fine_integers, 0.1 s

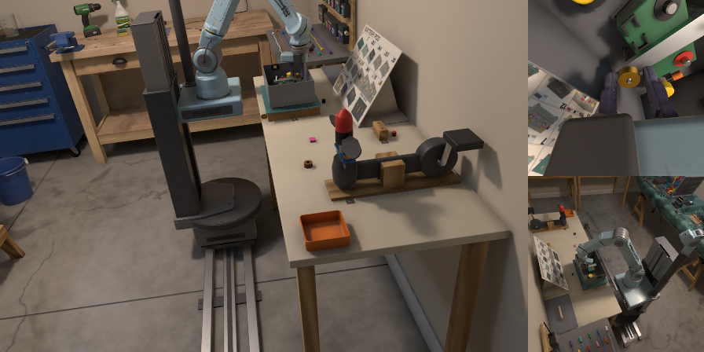R 445 -207 950, -1 1 -100, -90 44 1, 32. Base. Camera 226 -1924 1539, 1 85 -52, 99 -7 -11
44511,-20707,95019,16535,-26667,-136,3249,0,0,0

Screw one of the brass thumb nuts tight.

44601,-20018,95014,22660,-21759,-145,3249,0,-2,0
